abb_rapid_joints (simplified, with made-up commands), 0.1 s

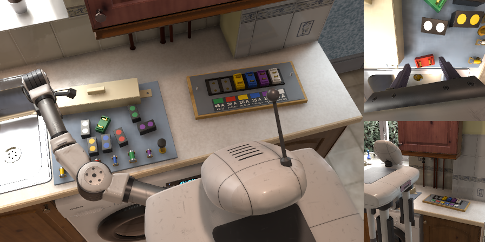R joints -69 101 89 58 81 97 90, 744 415 85, 0 -1 -100, -98 -18 0, 70. Torso joints 616. Base. Camera -58 200 1252, 49 -14 -86, -30 -95 -1
MoveAbsJ [-68.9,101.4,88.7,57.7,80.6,97.2,90.3], v10, fine, tool0;
g_MoveTo 70.3;
Set_torso [616.3];
Set_base [0.0,0.0,0.0];

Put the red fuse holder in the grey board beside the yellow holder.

MoveAbsJ [-68.5,100.3,89.5,54.7,81.8,95.8,92.9], v200, fine, tool0;
Set_base [0.1,0.0,0.0];
